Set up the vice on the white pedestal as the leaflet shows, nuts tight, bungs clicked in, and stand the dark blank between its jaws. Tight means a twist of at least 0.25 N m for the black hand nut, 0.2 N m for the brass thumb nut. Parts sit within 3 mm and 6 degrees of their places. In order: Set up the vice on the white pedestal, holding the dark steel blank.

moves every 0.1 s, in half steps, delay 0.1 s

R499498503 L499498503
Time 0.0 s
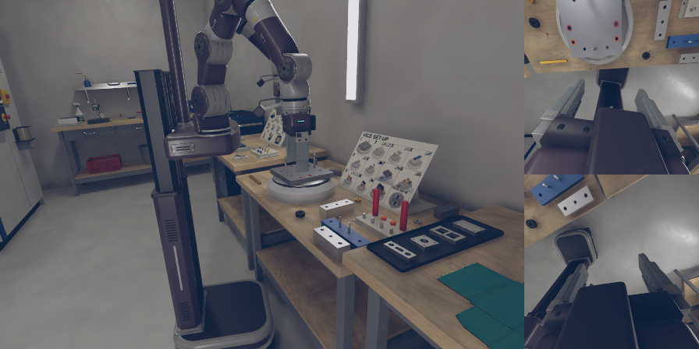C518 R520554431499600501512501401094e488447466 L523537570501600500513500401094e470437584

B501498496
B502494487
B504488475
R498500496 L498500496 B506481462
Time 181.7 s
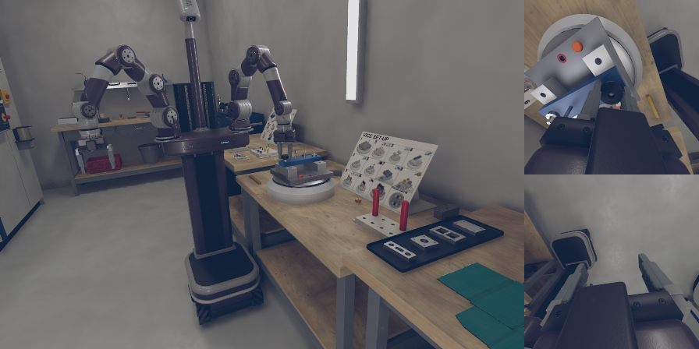C518 R336575532500600501407501464094e362468573 L526589589501600500405501532037e501472613

L502498504501526502500
L502498504501554502500
L502498504501566502500
L502498504501566502500
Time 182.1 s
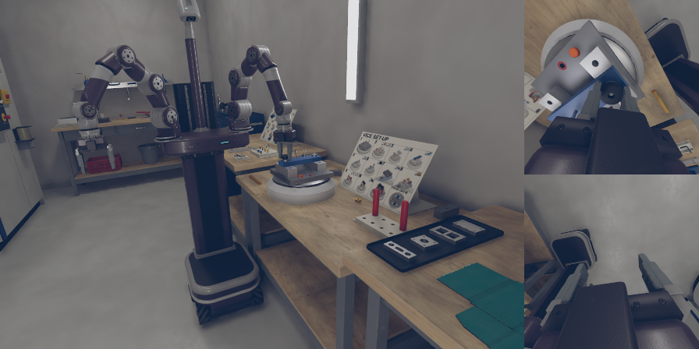C518 R336575532500600501407501464094e362468573 L526589589501600500414501551037e501472614

L502498504501566502500
L502498504501564502500
L502498504501564502500
L502498504501564502500
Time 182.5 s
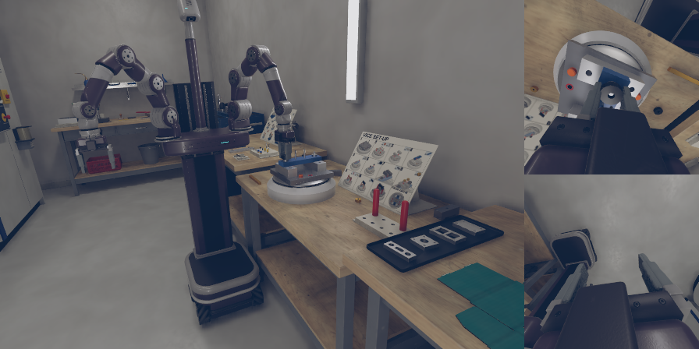C518 R336575532500600501407501464094e362468573 L526589589501600500448501585037e501472614

L502498504501564502500
L502498504501560502500
L502498504501540502500
hold
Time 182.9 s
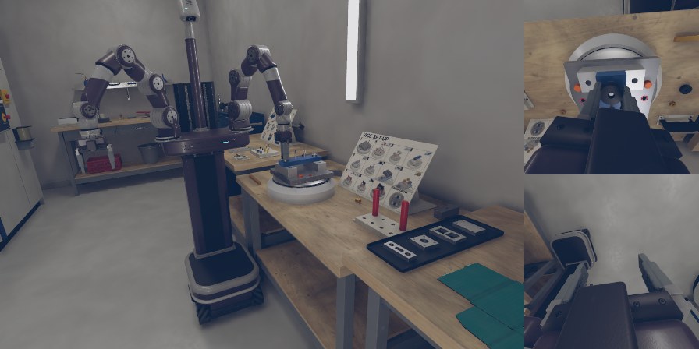C518 R336575532500600501407501464094e362468573 L526589589500600499491501600037e501472614

hold
hold
L501498502500500500500
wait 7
L501498502500500500511
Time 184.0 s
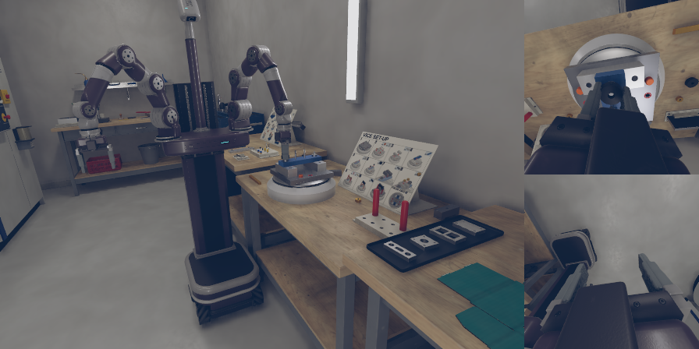C518 R336575532500600501407501464094e362468573 L526589589500600500497500600037e501472614

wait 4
L499500503
hold
hold
L501494502
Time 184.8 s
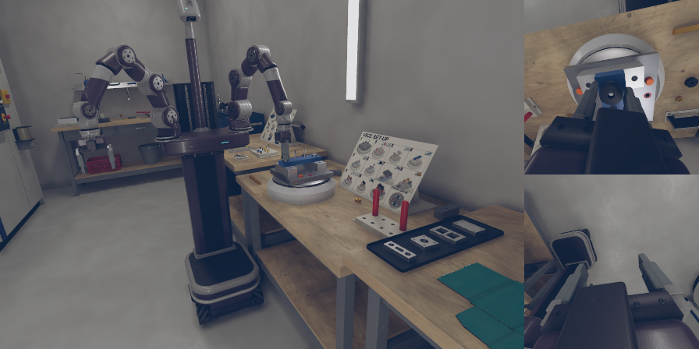C518 R336575532500600501407501464094e362468573 L526590589500600500497500600048e501472614

L501474502500502500500
L502452504
L508442510500492500500
L518440517500478500506
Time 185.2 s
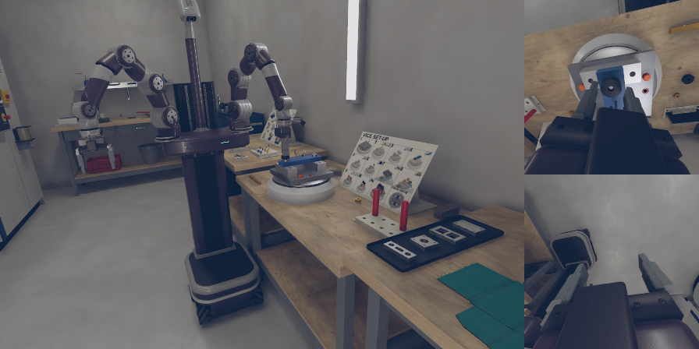C518 R336575532500600501407501464094e362468573 L527583590500600499497501600048e498469616

L532454530501454502500
L545472540503434501500
L548488547502426499500
L545500551502424499500
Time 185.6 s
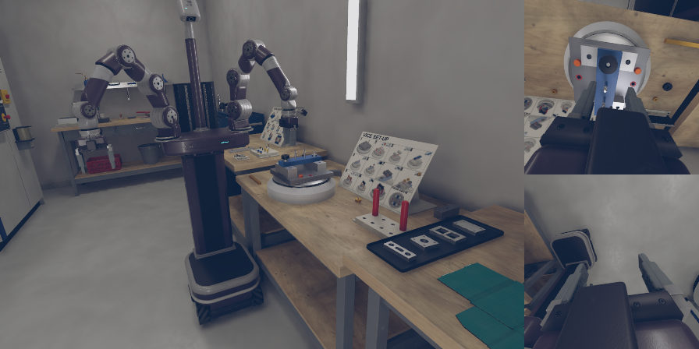C518 R336575532501600501407501464094e362468573 L534574596500600500461500592054e496465623

L542506554500422500500
L539512558502422499500
L533516560502422499500
L528522562502422499500
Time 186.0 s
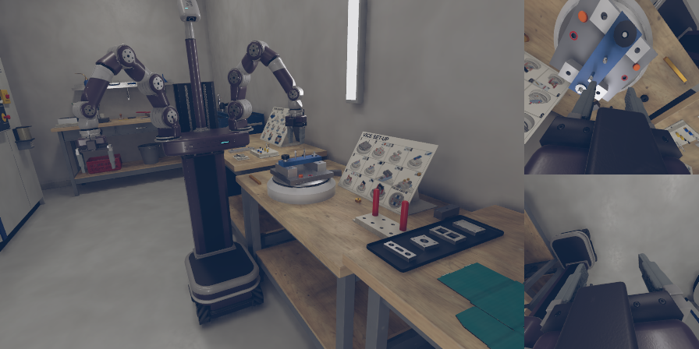C518 R336575532501600501407501464094e362468573 L543576608500600499417500556054e501466627

L521528563502424499500
L516534565502424499500
L510538565502424499500
L504540568502424499500
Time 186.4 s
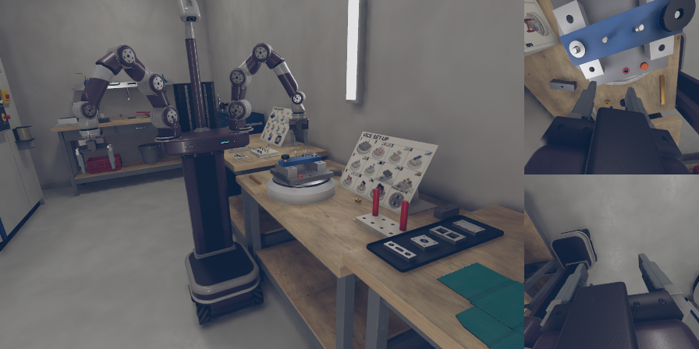C518 R336575532501600501407501464094e362468573 L547582621500600499400500503054e507468631

L500538567502422499500
L493540568502422499500
L486540566502422499500
L482542566501422502500
